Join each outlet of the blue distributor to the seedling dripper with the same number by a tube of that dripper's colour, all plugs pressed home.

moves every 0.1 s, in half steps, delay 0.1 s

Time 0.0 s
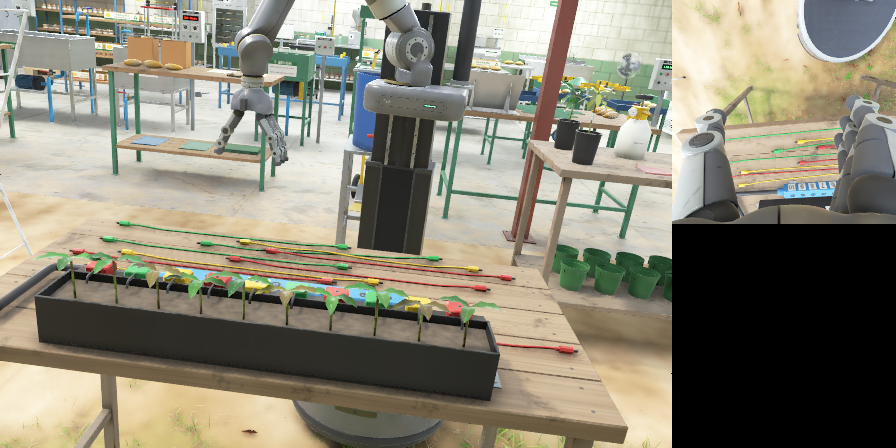C520 R449599642500600500597500475152t500408676i530590678m500590678r470590678e497449674

hold
Ri500503499r500503499
Ri500513494r500513494
Ri500520490r500520490
Ri500528483r500528483
Ri500521485r500521485
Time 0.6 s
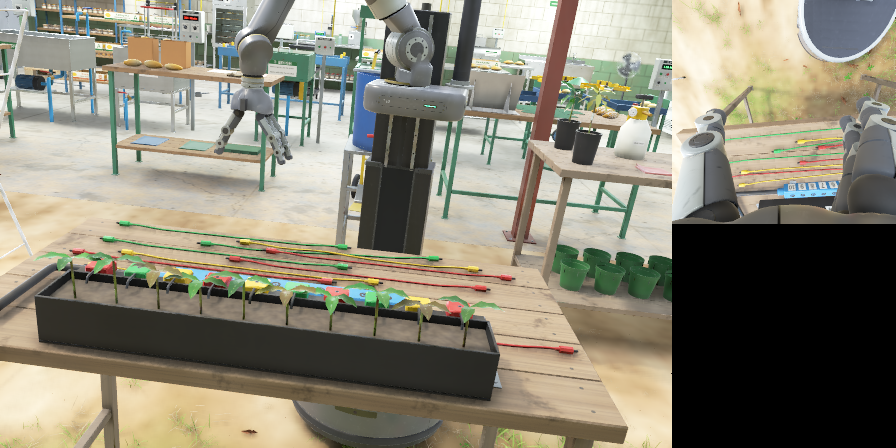C520 R449599642500600500597500475152t500408676i530611668m500590678r470611668e497449674

Ri500511491r500511491
Ri500505496r500505496
hold
Rt500501500i500507494m500499500r500507494
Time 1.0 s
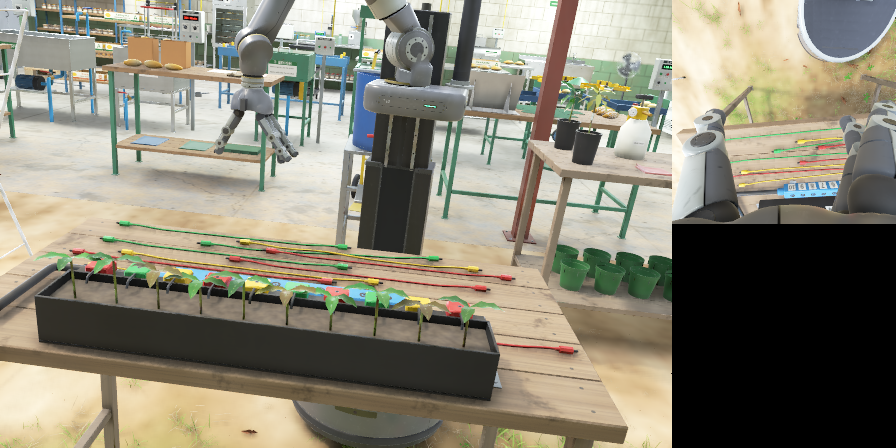C520 R449599642500600500597500475152t500407676i530620661m500590678r470620661e497449674

R510496488t500509500m500491500
R527488470t500512500m500488500
R545482451498498502500t500511499m500489499
R557476439496496501500t500509499m500490499
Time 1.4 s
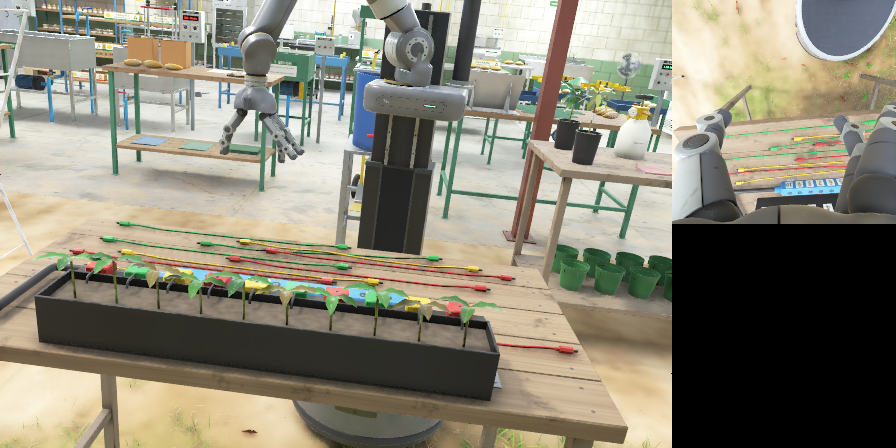C520 R455596635500600499597500475136t500418676i530624657m500578678r470624657e500446671

R564474432494494501500t500508500m500489500
R565474430492494501500t500507500m500488500
R565474428490494500500t500507500m500488500
R567472428490494500500t500507500m500488500
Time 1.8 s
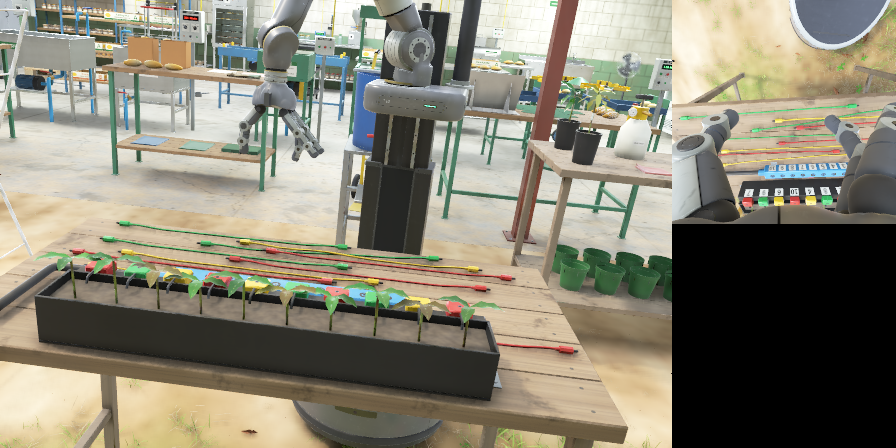C520 R469591620499600493598500479114t500427676i530625657m500564678r470625657e509442668

R567472428491494503500t500507500m500488500
R565474428491492503500t500508500m500488500
R565474428490492500500t500509500m500488498
R565474430490494500500t500509499m500488492
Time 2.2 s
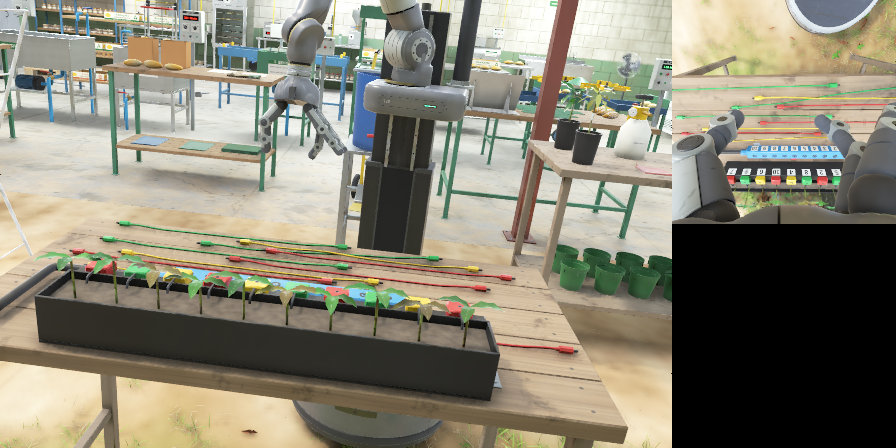C520 R484585604497599487599501484091t500435676i530625657m500549678r470625657e517438665

R565472430490494500500t500510500m500488487
R567472428490492500500t500510500m500488485
R565474428490494500500t500510500m500489490
R565474428490494500500t500509498m500490495
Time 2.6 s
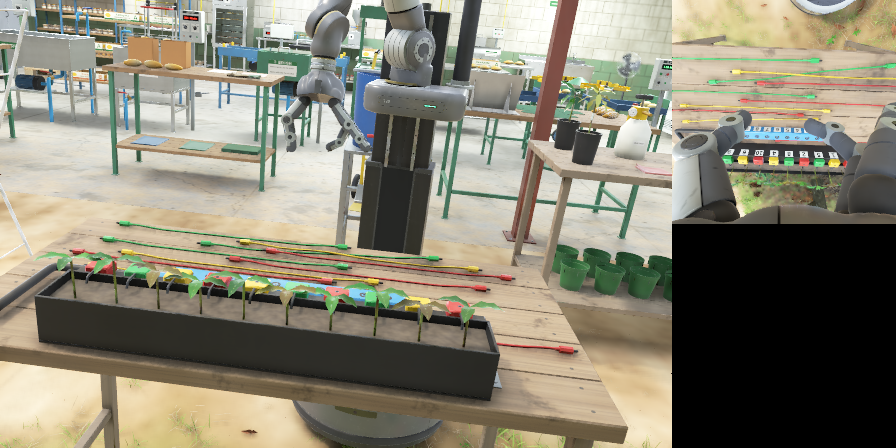C520 R498579588497598480599501489064t500446676i530625657m500533662r470625657e524436662

R565474428490494500500t500511490m500491498
R567474428490492500500t500512486
R565474430492494499500t500512484m500495499
R560474433494496499500t500511489m500497500
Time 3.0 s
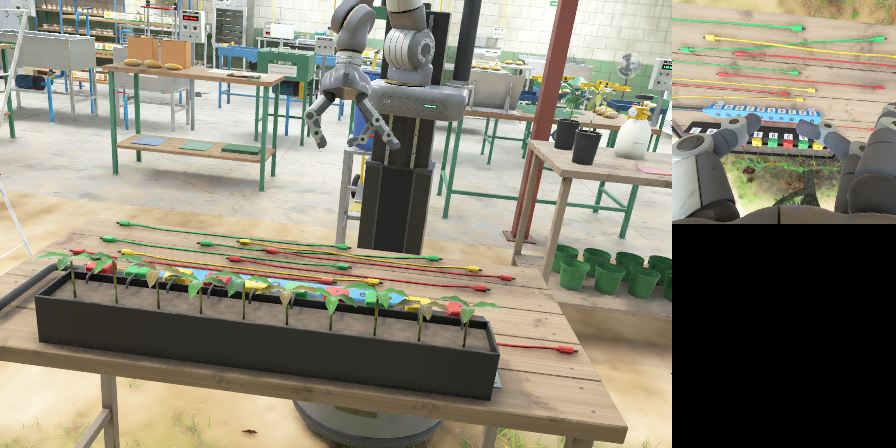C520 R512573572498596473600500493040t500461663i530625657m500524660r470625657e529436658

R550478444494496499500t500509495
R540484458t500507499
R524490476t500505501
R510496490t500506501
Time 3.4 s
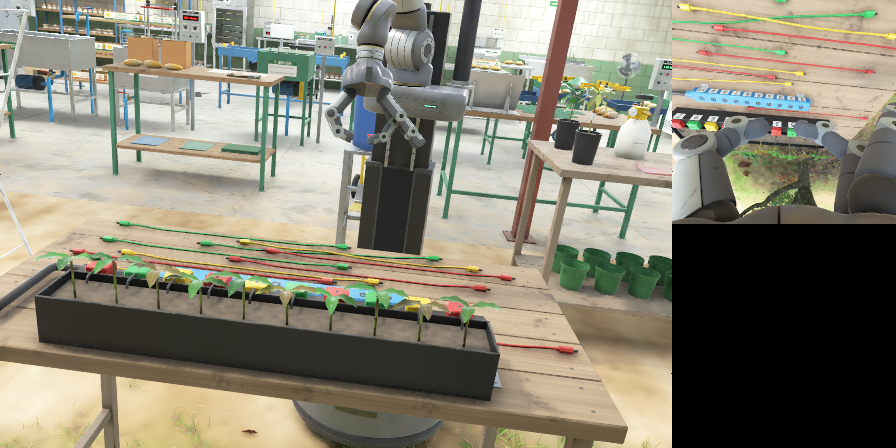C520 R521569563499596471600500495029t500471658i530625657m500523660r470625657e532436655

Rt500504500i500499500m500497499r500499500
Rt500506498i500497503m500492497r500497503
R500500500t500501499i500500499m500498499r500500499
Rt500501500i500502499m500503501r500502499
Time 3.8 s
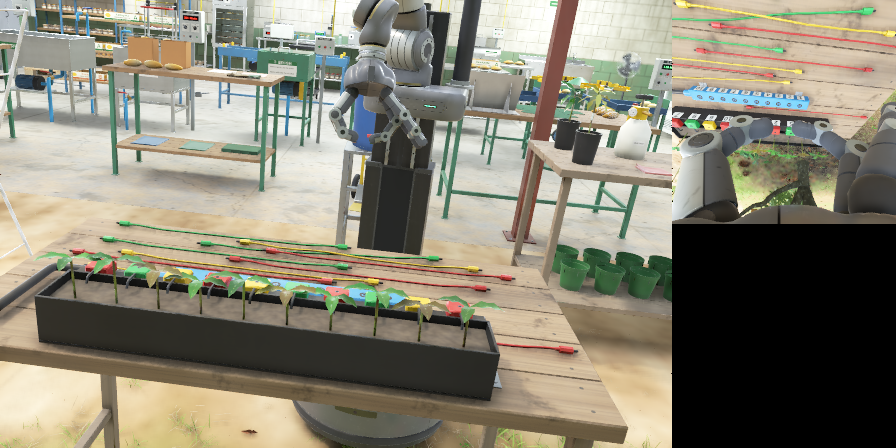C520 R522569562499596471600500495019t500476657i530623659m500518658r470623659e532436655

hold
B500500494
B500500479
R498500502 B500500461
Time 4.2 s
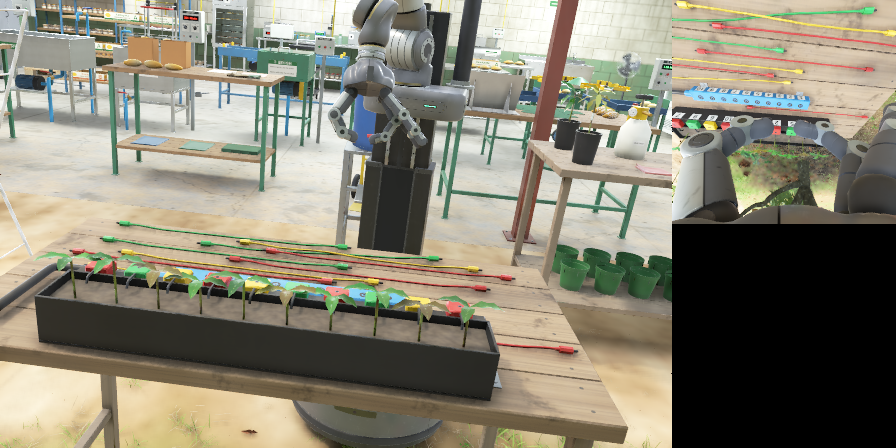C520 R518569563498596471600500493024t500475658i530625657m500522660r470625657e531436655

R496500501 B500500450
B500500450
B500500460
B500500479
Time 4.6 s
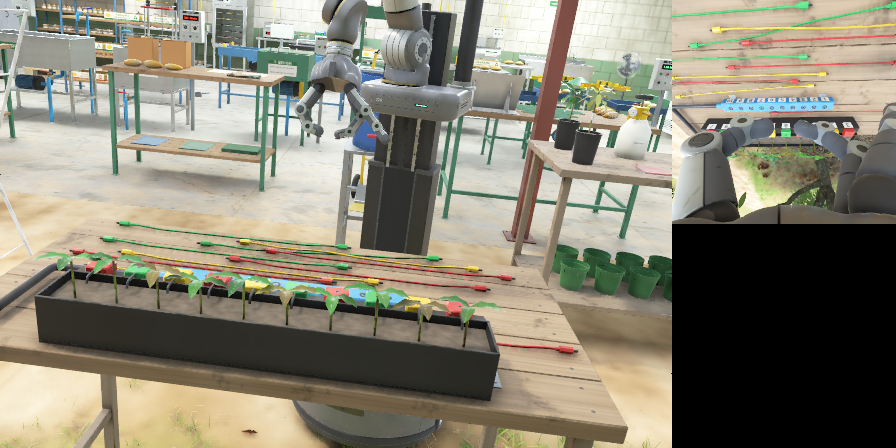C520 R498569571494596471598500479024t500475658i530625657m500522660r470625657e524436660

B506500495
R502500498 B519500501
B535500501
B547500501
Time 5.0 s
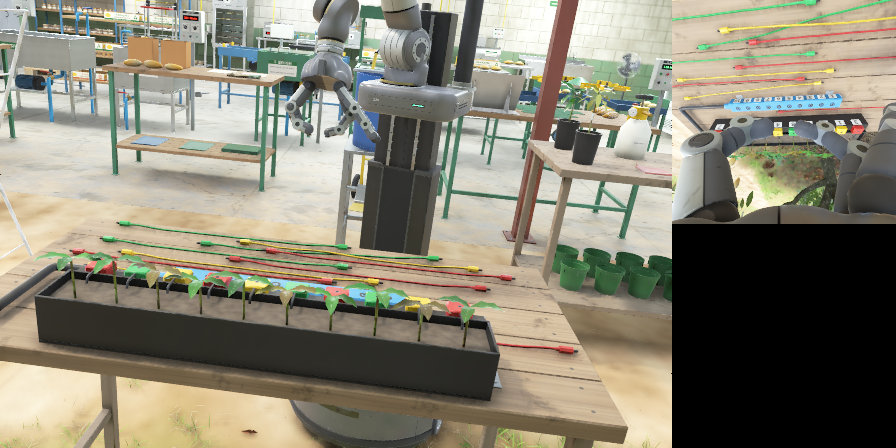C520 R494569565494595471597500478024t500475658i530625657m500522660r470625657e521436653

B552500501
B548500501
B538500500
B523500500
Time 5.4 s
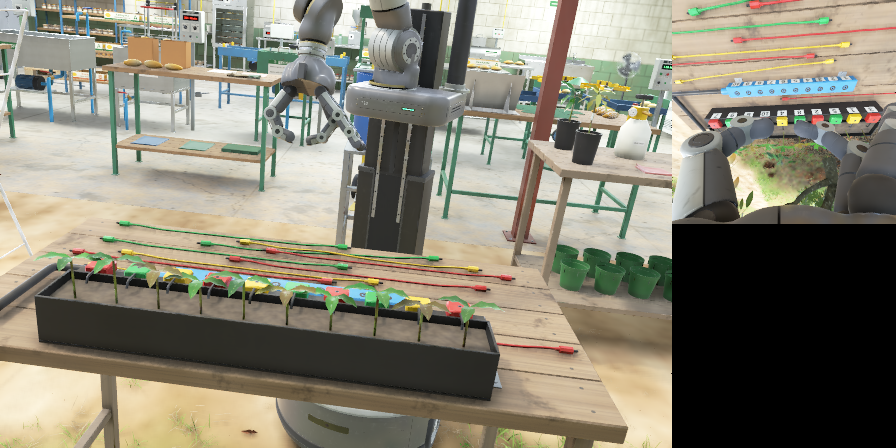C520 R485569545494596472598500478024t500475658i530625657m500522660r470625657e512436635

hold
hold
hold
hold
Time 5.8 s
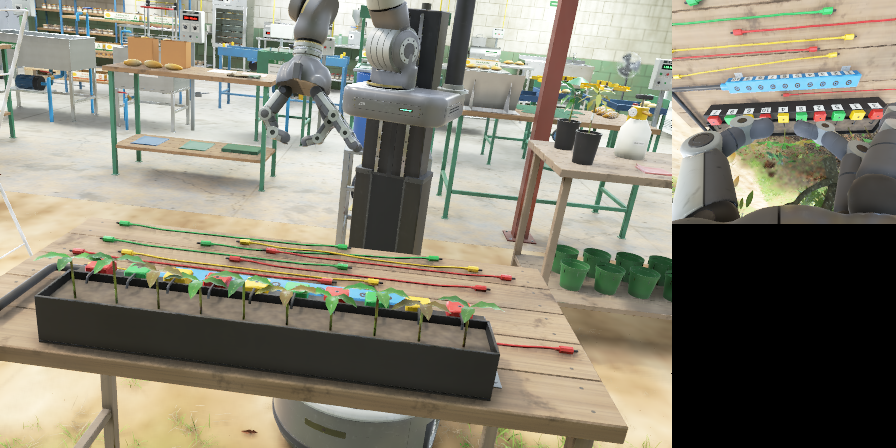C520 R485569544494596471598500478024t500475658i530625657m500522660r470625657e511436633

hold
hold
R502498502
hold
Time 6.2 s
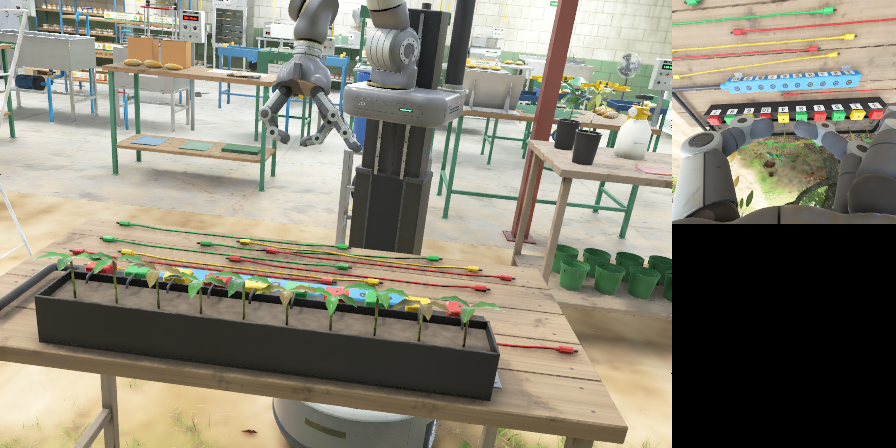C520 R485569544494596471598500478024t500475658i530625657m500522660r470625657e511436633

hold
hold
hold
hold
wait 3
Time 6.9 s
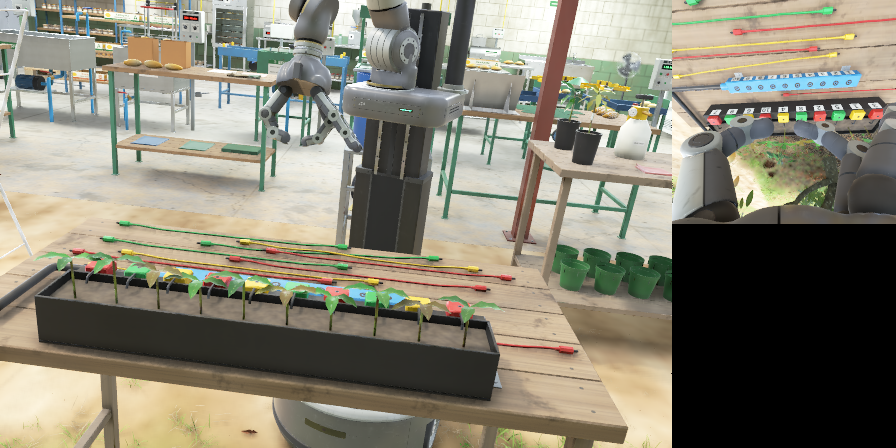C520 R485569544494596471598500478024t500475658i530625657m500522660r470625657e511436633

R500502500
R500514500e500514500
R500528500e500530500
R500538500e502540500
R500536500e502540502
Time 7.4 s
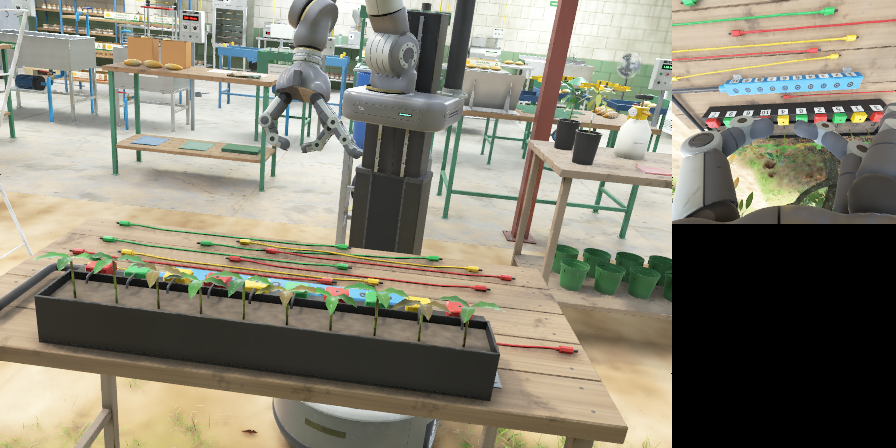C520 R485575544494596472598500478024t500475658i530625657m500522660r470625657e511441633

R500528500e502530502
hold
hold
hold
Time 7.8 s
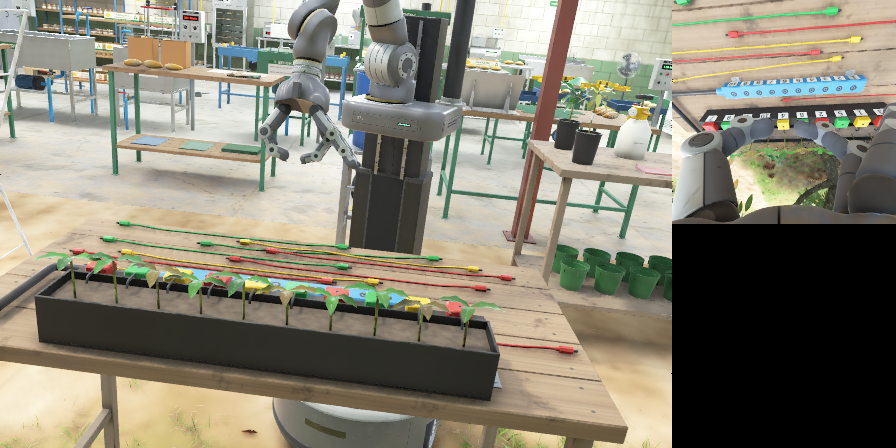C520 R485578544494596471598500478024t500475658i530625657m500522660r470625657e512445633

hold
hold
R500500500499522494500
R500500500496546487500
R502500500495564481500
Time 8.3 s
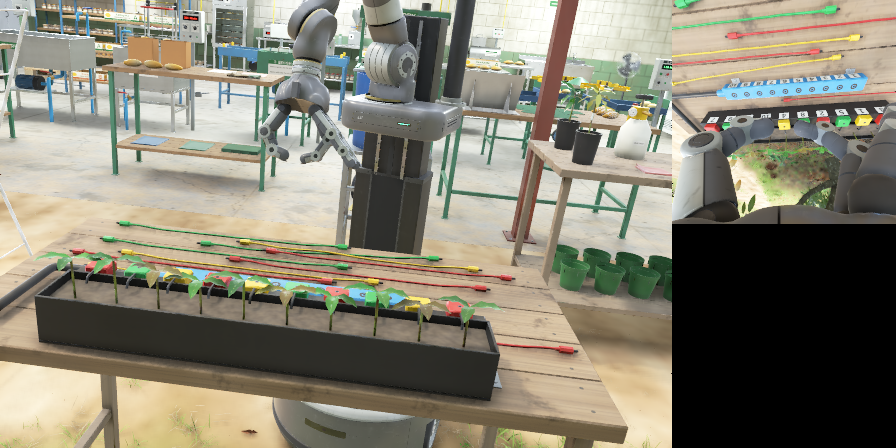C520 R485578544494596471594496467024t500475658i530625657m500523660r470625657e513445632

R502500500496576477500
R500500500494582475500
R500500500494584475500
R500500502494584475500
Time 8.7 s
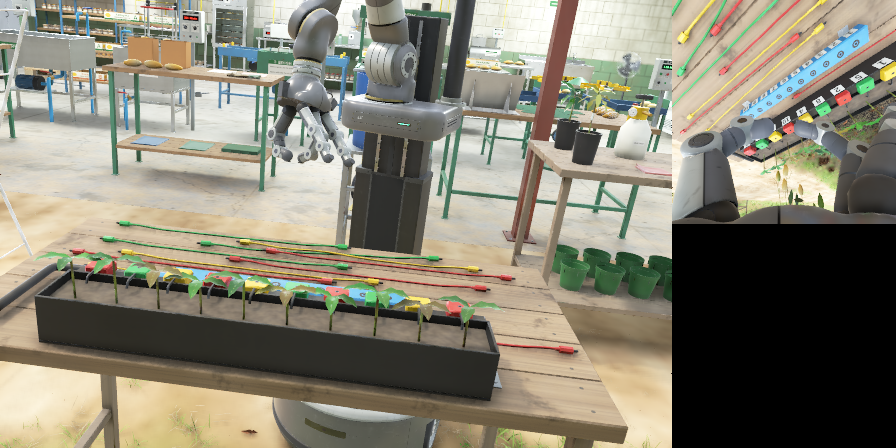C520 R485578544494596471558480421024t500475658i530625657m500523660r470625657e517445630

R500498500494584475500
R500500500496582475500
R500500500496582475500
R500500500494584475500
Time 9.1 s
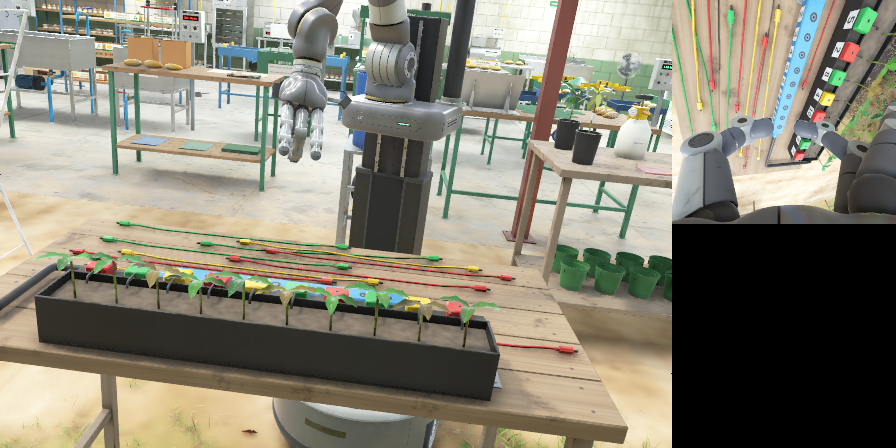C520 R485578544494596472495471404024t500475658i530625657m500523660r470625657e520444628

R500500500494584477500
R500500500494582477500
R500500500494582475500
R500500500494584475500
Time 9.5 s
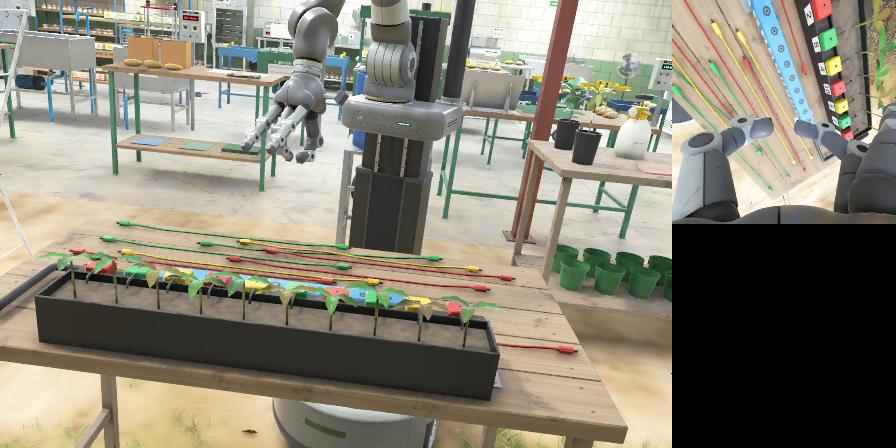C520 R485578544494596471434474429024t500475658i530625657m500523660r470625657e524444626

R500500500494584475500
R500500500494582475500
R500500500496580477500
R500500500497568479500
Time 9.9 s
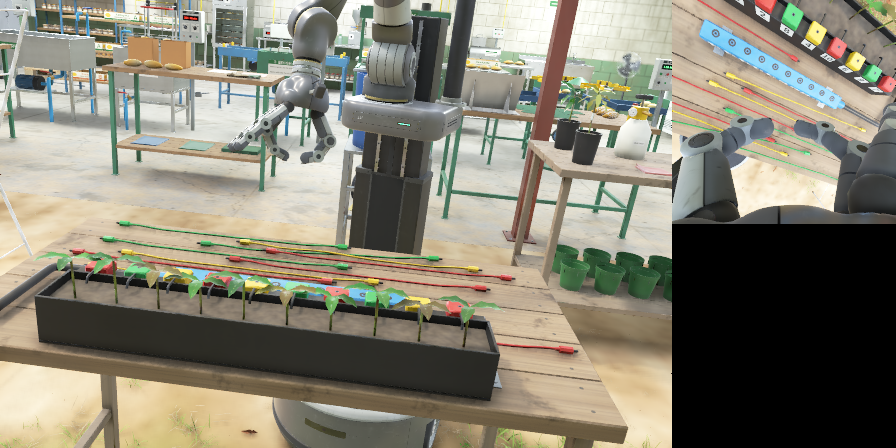C520 R485578544494596471402489485024t500475658i530625657m500523660r470625657e528444624

R504504501497554483500
R514522500499532492500
R524540500502516498500
R525546498506520501500
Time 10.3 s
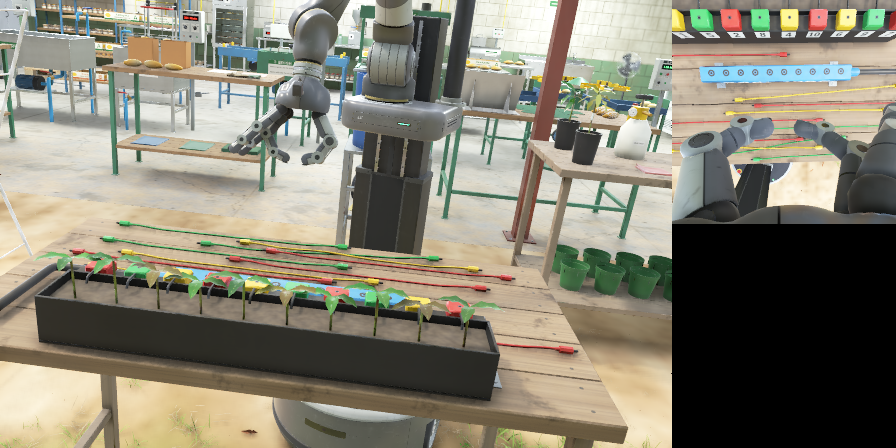C520 R487581544494596472402499519024t500475658i530625657m500523660r470625657e530446621

R519544497510528500500
R516540499513532498500
R512536500513534498500
R512534500511536498500
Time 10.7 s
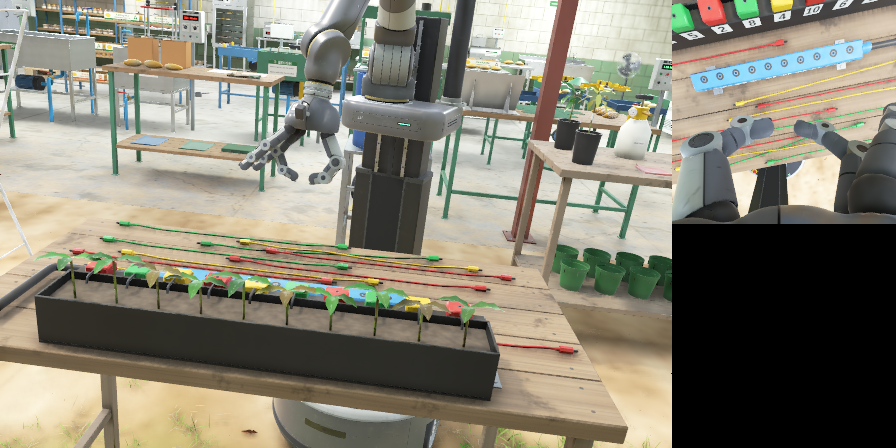C520 R491591544490598482408498540024t500475658i530625657m500523660r470625657e537451610

R513532498511536496500
R513532498511534494500
R513534498511534494500
R512534500511534494500
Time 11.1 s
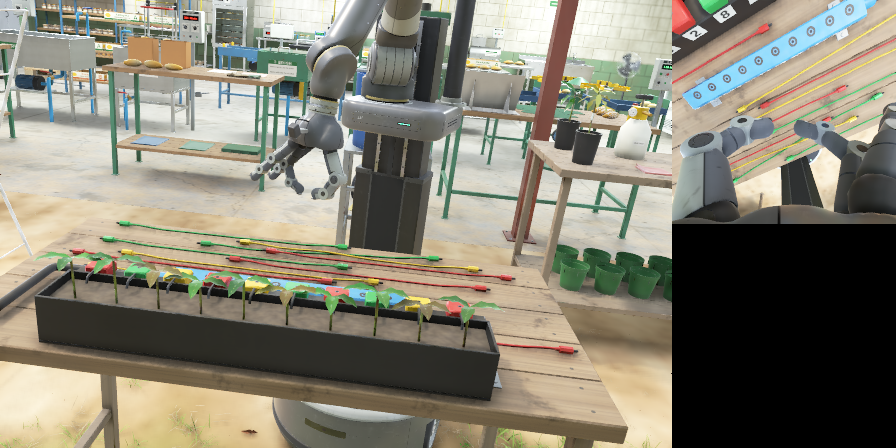C520 R493598544490599493423497563024t500475658i530625657m500523660r470625657e543458600

R514534500509534493500
R512534500509536493500
R512532500510536491500
R513532498508534489500
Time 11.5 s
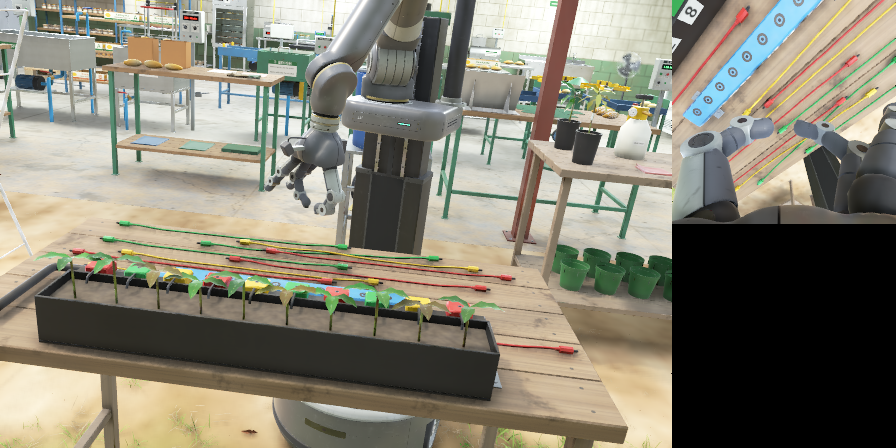C520 R496606544495600503443495582024t500475658i530625657m500523660r470625657e545466592

R513532498506534489500
R512534500506534489500
R512534500506534489500
R510534500506534489500
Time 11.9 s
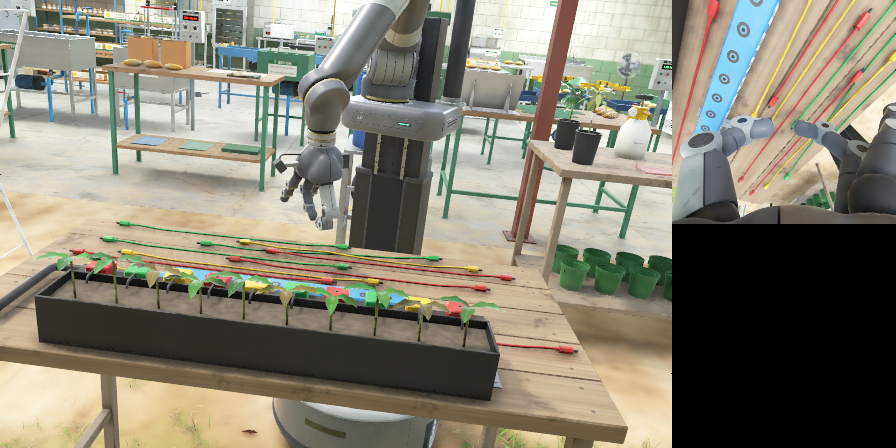C520 R500613544504600509466493594024t500475658i530625657m500523660r470625657e544473586

R510532500504536489500
R510532500502536488500
R508534499502534488500
R506540501502534488500
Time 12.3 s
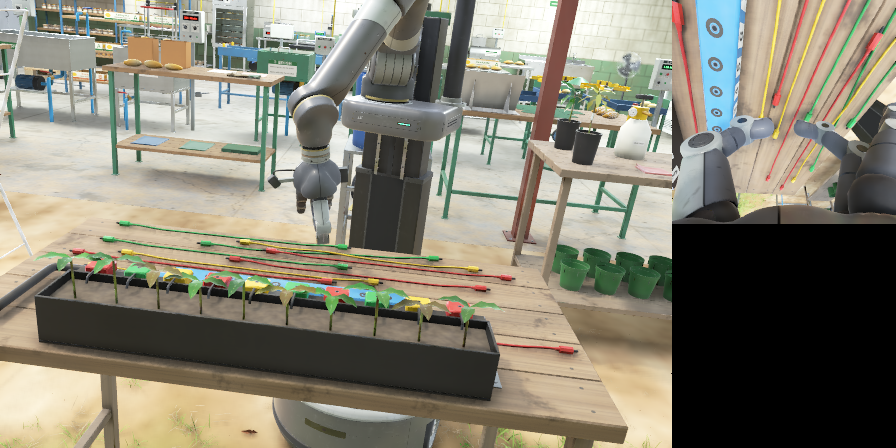C520 R502620543515598509492492599024t500475658i530625657m500523660r470625657e540480582

R504548501502532490500
R504550501499520494500
R504546499499508496500
R500528500
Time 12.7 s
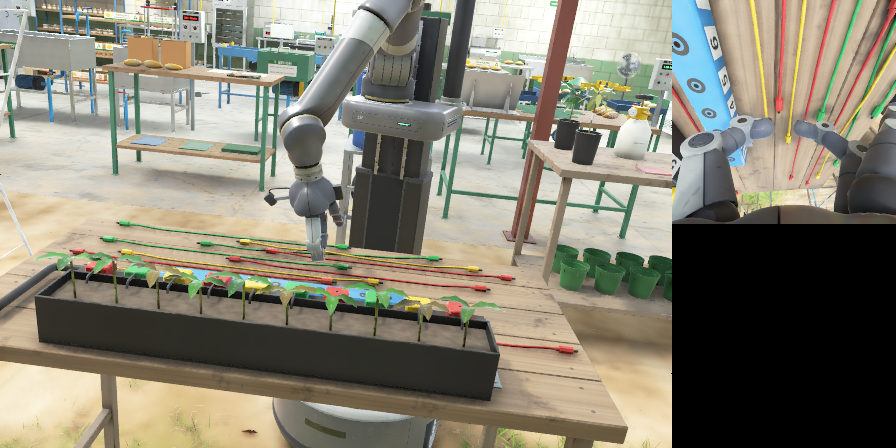C520 R504631543523597506510491599024t500475658i530625657m500523660r470625657e535487578

R500512500
hold
hold
hold
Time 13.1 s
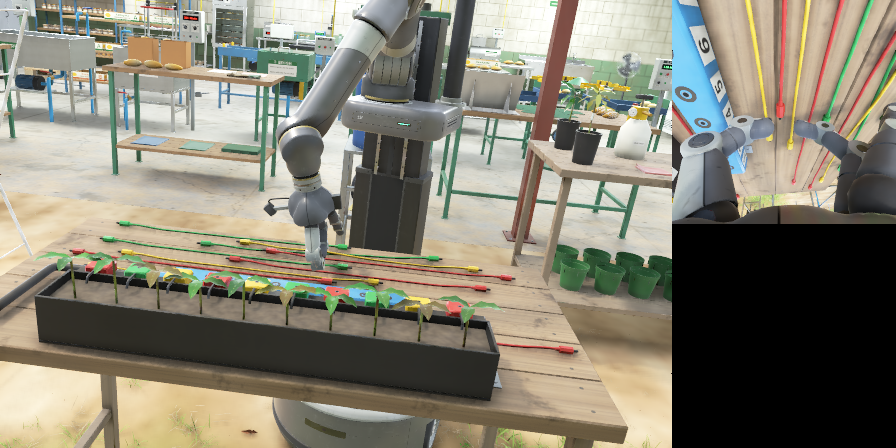C520 R504633543524597506510491599024t500475658i530625657m500523660r470625657e535488577

hold
R500518502
R499536504500498500500
R499542504
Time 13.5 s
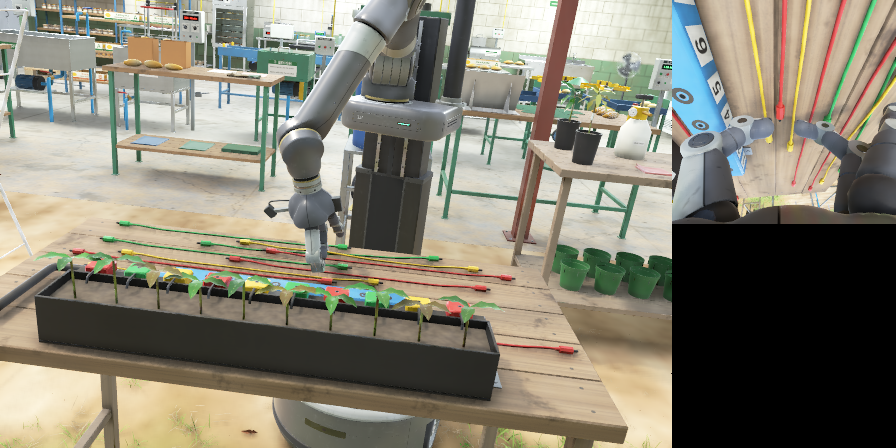C520 R504637544524597507510491599024t500475658i530625657m500523660r470625657e534491576

R500536502
R499530504
R500526502
R500524500
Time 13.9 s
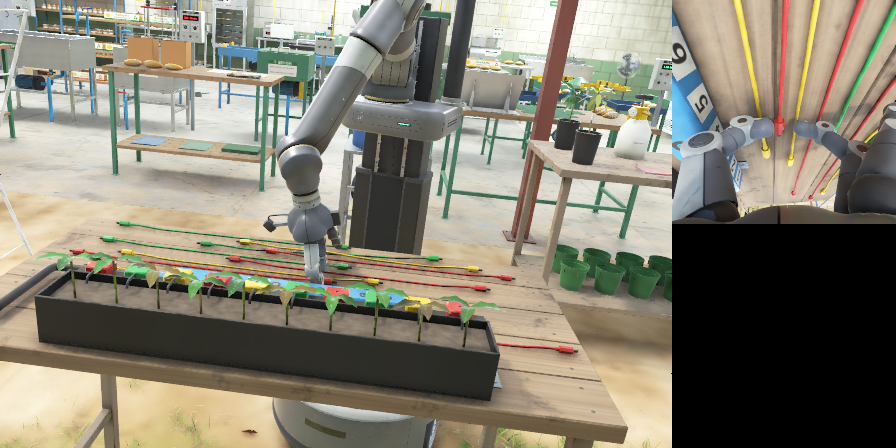C520 R503644544524597507510491599024t500475658i530625657m500523660r470625657e532496574

R500520500
R500514500
hold
Rt500498502m500499501
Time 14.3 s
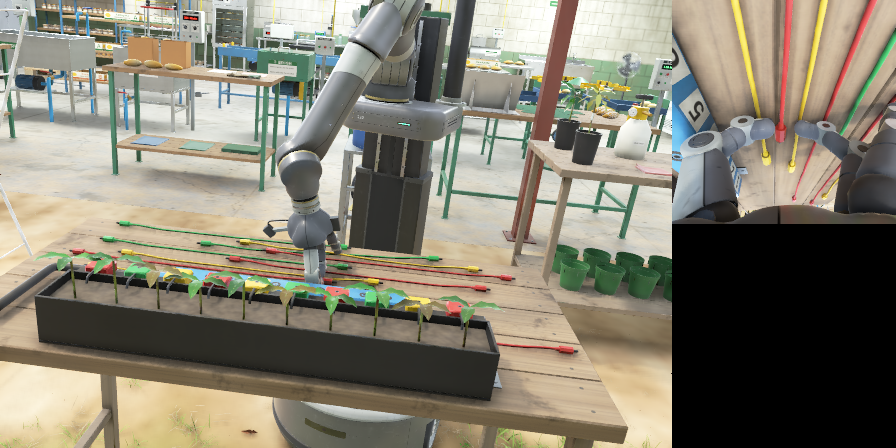C520 R504646544523597506509492599024t500476656i530625657m500523659r470625657e532497573

hold
Rt500498503
Rm500498501
R500510502t500498503
R500504502502498500500t500497503
R500498502t500497503m500498501
R500496500507498507500m500499501
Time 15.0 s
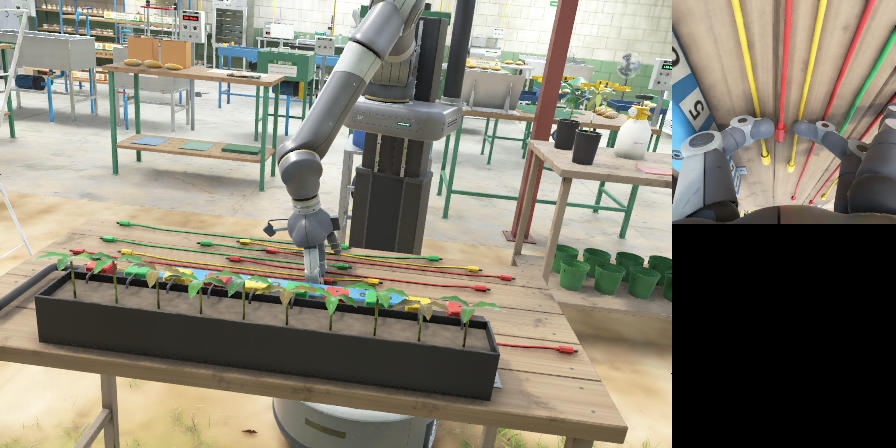C520 R503646544523597506509492599023t500475658i530625657m500522660r470625657e532497573

R500496500510498514500
R502496500511498518500m500501500
R500498500511498516500
R500504500508498512500
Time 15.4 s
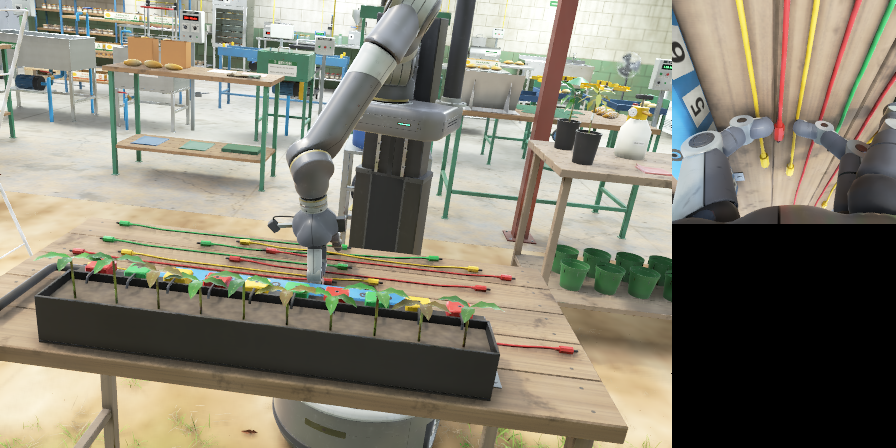C520 R503645544512598513509486599025t500474659i530625657m500522661r470625657e543499572

R500508500
R500510502t500499500
R500510502
hold
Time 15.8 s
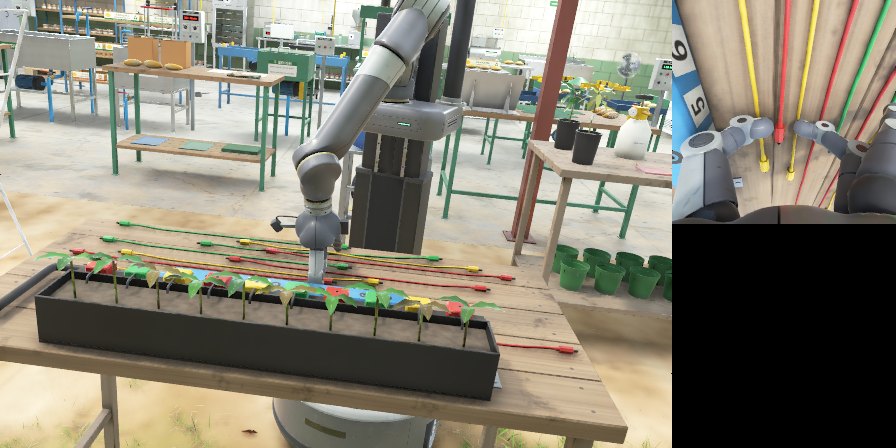C520 R503645544510599514508486599024t500475658i530625657m500523661r470625657e545499572

Rt500499501
hold
R500508502
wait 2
Rt500504500m500494499
hold
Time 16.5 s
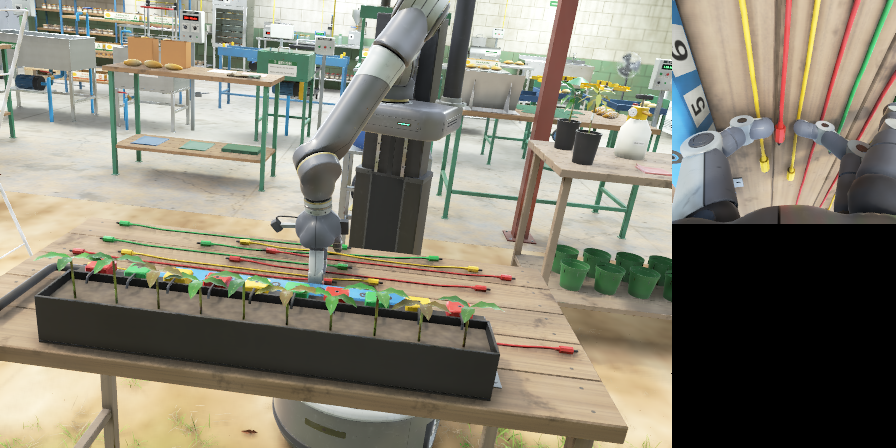C520 R503645544509599513508486599023t500476658i530625657m500522660r470625657e545499572

Rt500501500
R499508504t500498500m500495500
Rm500495500
hold
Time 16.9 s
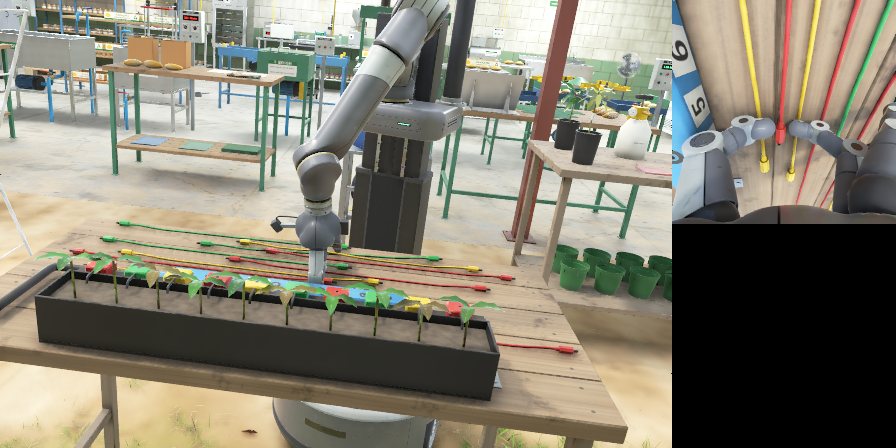C520 R503646544509599513508486599015t500476657i530625657m500515660r470625657e545499572

Rm500495500
Rt500499501m500495500
Rm500495500
Rm500495500
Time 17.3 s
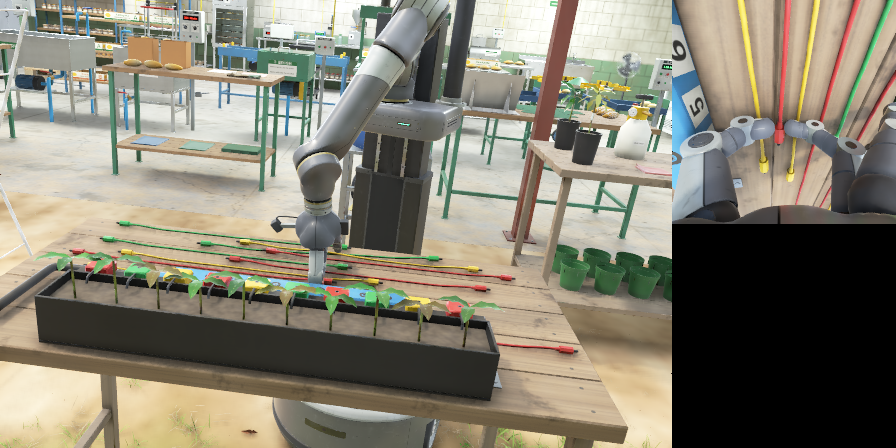C520 R503646544509599513508486599010t500476657i530625657m500509660r470625657e545499572

Rm500495500
Rm500495500
Rt500504500i500499501m500497498r500499501
Rt500508498i500494505m500492495r500494505
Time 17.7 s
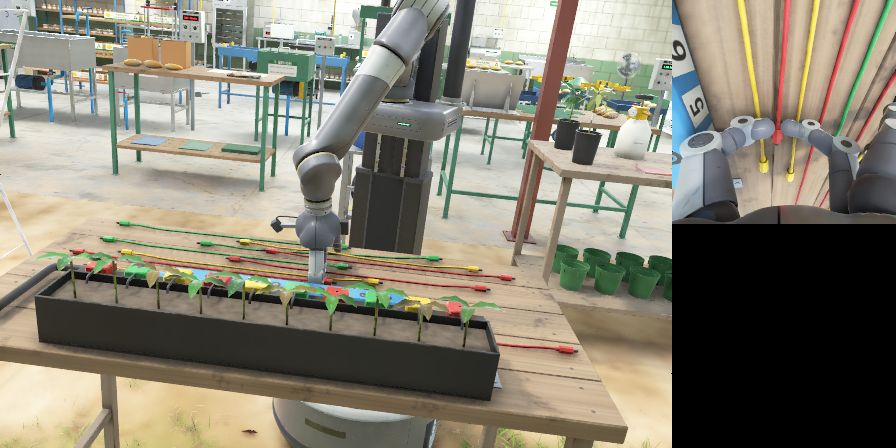C520 R503646544509599513508486599006t500476657i530625657m500506661r470625657e545499572

Rt500511497i500493506m500488492r500493506
Rt500511496i500492506m500486491r500492506
Ri500492506m500485491r500492506
R499504504t500511495i500492506r500492506
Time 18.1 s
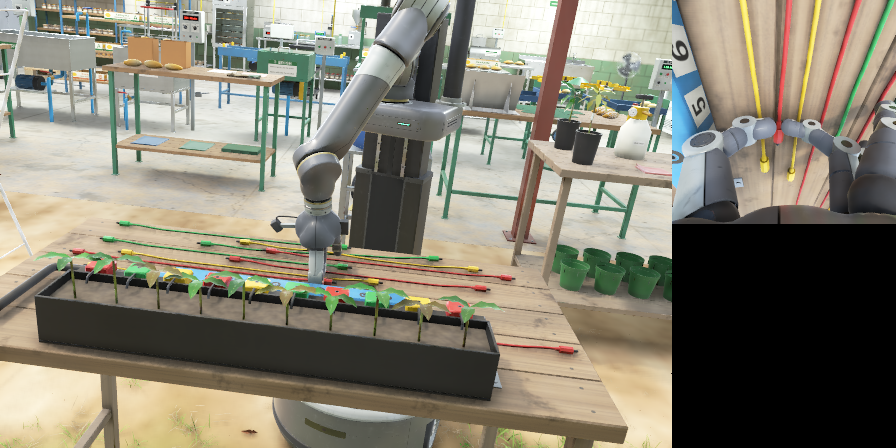C520 R503645544509599513508486599006t500478658i530616664m500507661r470616664e545499572

R499490504i500492505r500492505
R500464502i500492505m500484490r500492505
R500442502500494502500t500511495i500492505r500492505
R502432500493484507500i500492505r500492505
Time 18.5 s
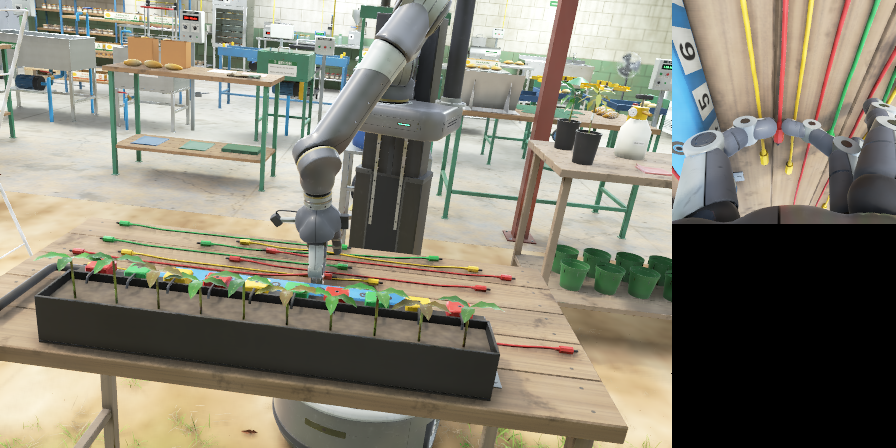C520 R503638544509599514507486599005t500479658i530606671m500507662r470606671e546494574

R502438500490476510500i500492505r500492505
R500452500488470512500
R500462500488470512500
R503466496485470514500
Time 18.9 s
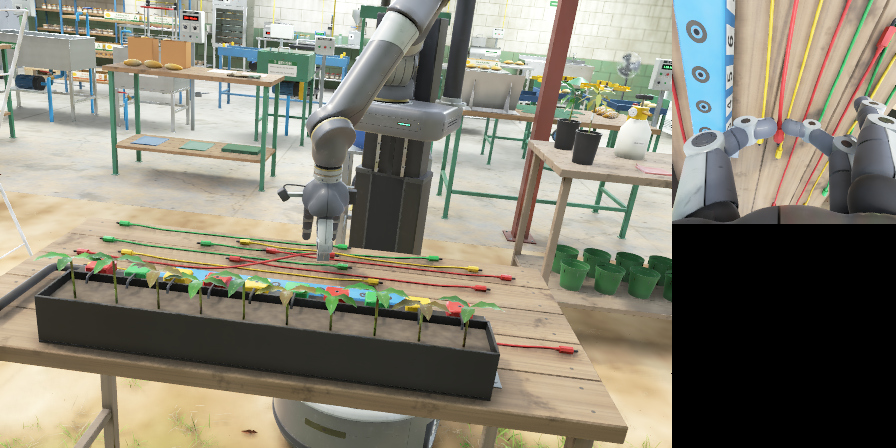C520 R503627544498600505487495599005t500479659i530599675m500507662r470599675e551481581

R503468494484470513500
R503470492484472513500
R502470488483472515500
R507472485483472515500
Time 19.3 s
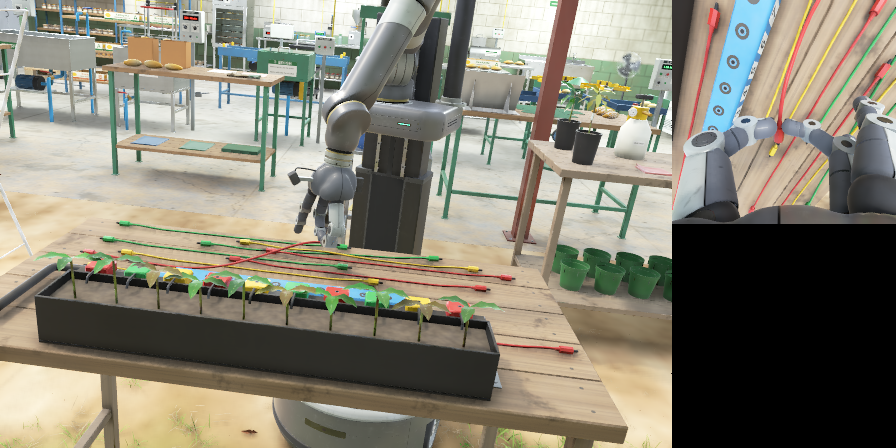C520 R503620542488599491465505594005t500479659i530598675m500507662r470598675e552471589

R507474483483474517500
R507476481481476519500
R510478477481478519500
R509480473480480521500
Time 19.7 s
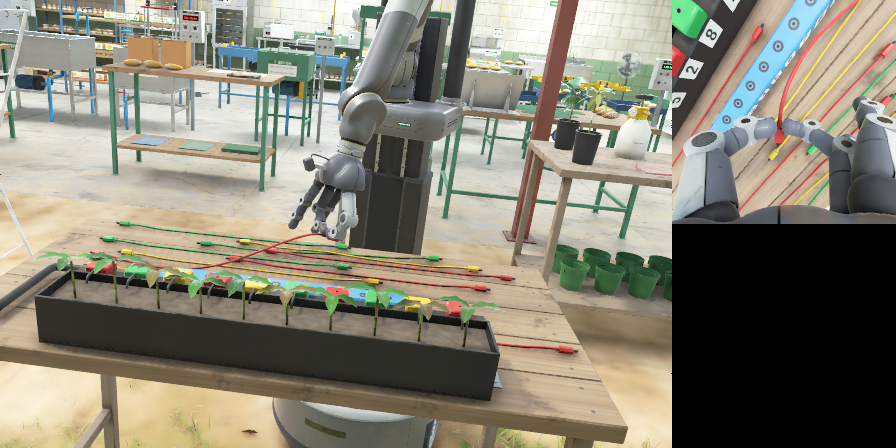C520 R505615537478594474447511584005t500479659i530598675m500507662r470598675e549464595

R511484469480482523500
R511486469480484523500
R512488467478484525500
R512490467477486527500
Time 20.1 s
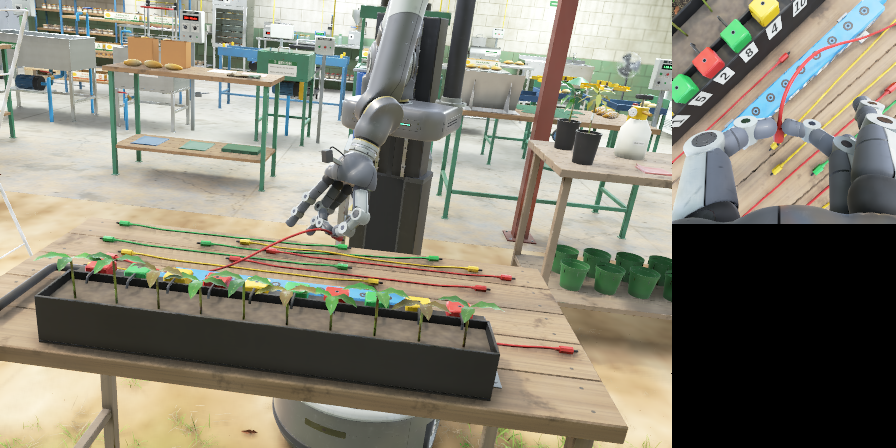C520 R507611530467584456434512574005t500479659i530598675m500507662r470598675e545463596

R511496469477488527500
R513500474477490527500
R510502475477490527500
R508506479475492528500
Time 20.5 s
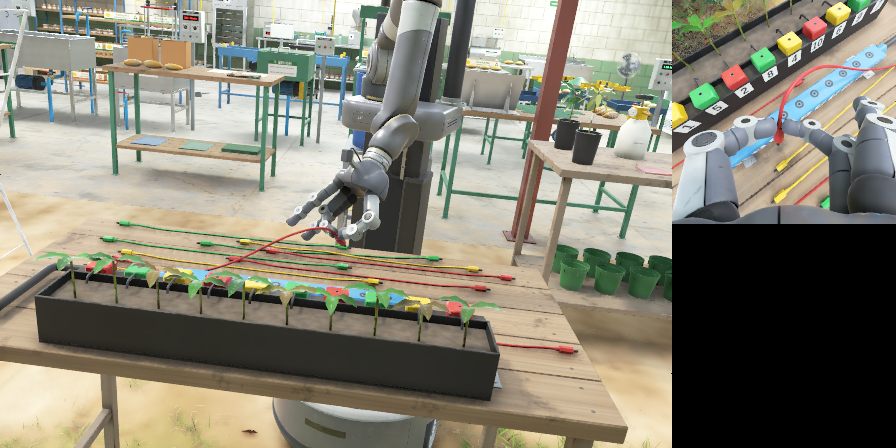C520 R509610523456567441426510566005t500479659i530598675m500507662r470598675e551469590

R505510481475492528500
R505512483475492528500e552572458
R505514485475492528500e556580459
R504516487475494528500e553590460
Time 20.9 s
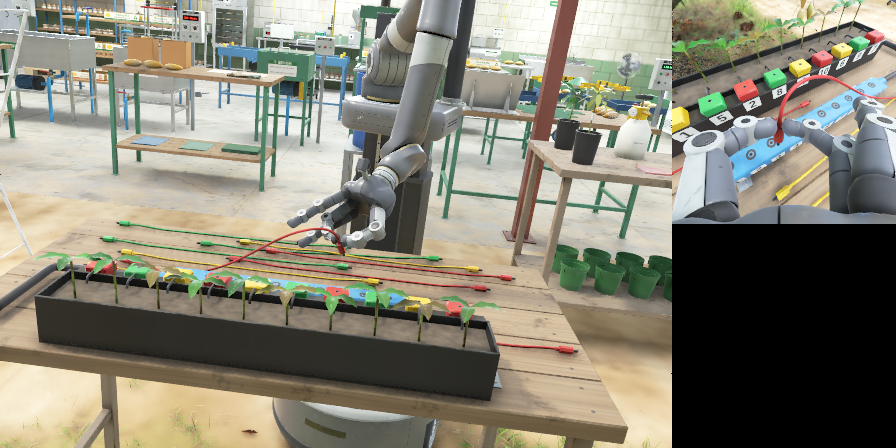C520 R510612519448545427420506560005t500479659i530598675m500507662r470598675e561484581

R502522486475494526500e551600462
R500532486476492524500
R500540488480494521500
R499546492490496512500
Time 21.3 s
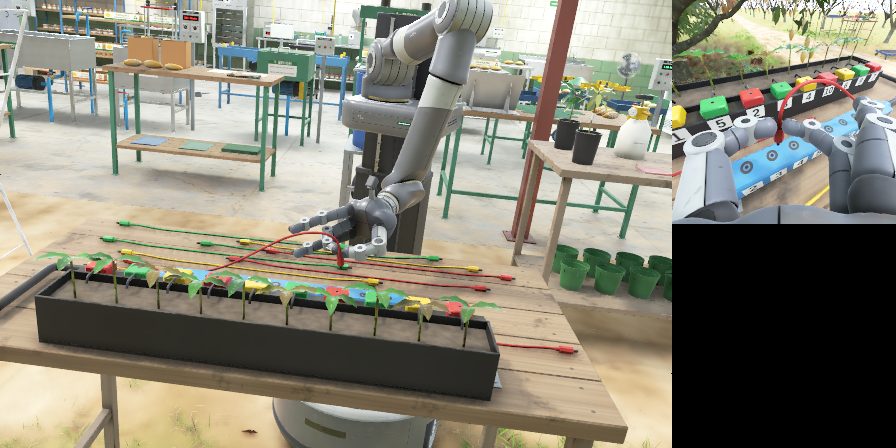C520 R510619516446523419417501556005t500479659i530598675m500507662r470598675e570506574

R501538494
R498518498
hold
R500500500
